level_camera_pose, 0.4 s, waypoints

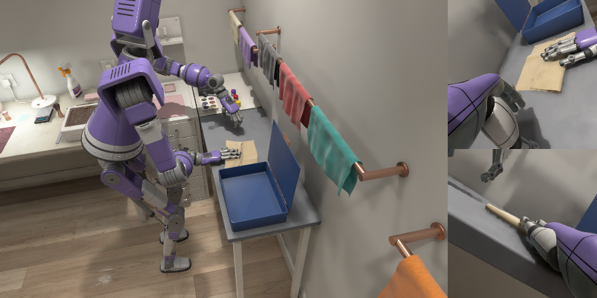R -68 1085 1137, 51 85 14, 84 -53 12, 29, tips 56 104 74, 26 143 96, 5 153 102, -18 145 98. L -26 979 1340, 0 100 0, -70 0 71, 59, tips 15 -9 124, 21 -84 125, 4 -84 125, -12 -84 122. Base. Camera 1757, -4 65 76, 100 6 0
R483771534551585514584447512029t500500500i500500500m500500500r500500500 L493745585500600500430500571059t500500500i500500500m500500500r500500500 B500500500

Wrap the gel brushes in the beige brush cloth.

R479771533551585516584447515030
